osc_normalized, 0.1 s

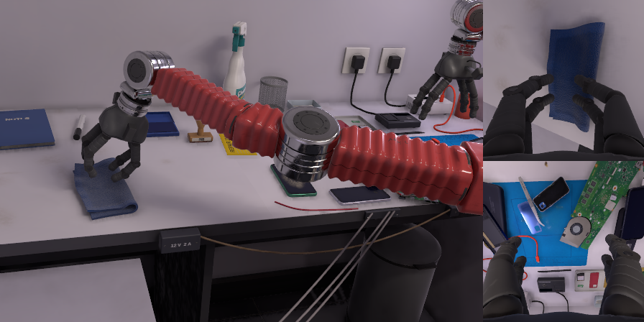R 532 48 906, 0 0 -100, 0 100 0, 126, tips 18 -74 147, 18 74 147, -18 74 147, -18 -74 147. L 505 872 815, 15 35 -93, 11 -94 -34, 31, tips 18 24 146, 18 -23 146, -18 -23 147, -18 24 146. Camera -517 962 1358, 84 -32 -45, -31 -95 10

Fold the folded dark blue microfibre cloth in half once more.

[0.000, 0.000, 0.000, 0.000, 0.000, 0.000, -1.00, 0.000, 0.000, 0.000, 0.000, 0.000, 0.000, 0.000, 0.000, 0.000, 0.000, 0.000, 0.000, -0.027, -0.001, 0.027, -0.021, -0.036, 0.140, 0.55, 0.000, -0.009, -0.004, 0.000, 0.000, 0.000, 0.000, 0.007, 0.000, 0.000, 0.000, 0.000]
